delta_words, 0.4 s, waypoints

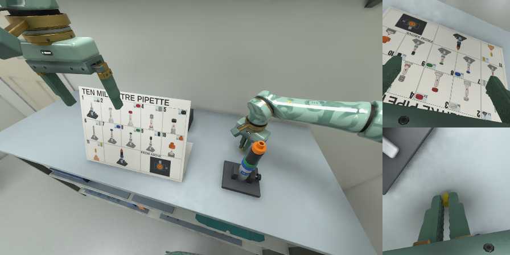R 221 437 324, 0 100 1, -63 0 78, 9. L -228 165 252, 0 100 0, -99 0 11, 110. Base. Camera 485, 0 70 71, 100 0 0

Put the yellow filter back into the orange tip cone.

R left 15 up 143 near 47 tipaway 0 close 9 L right 0 B500500500
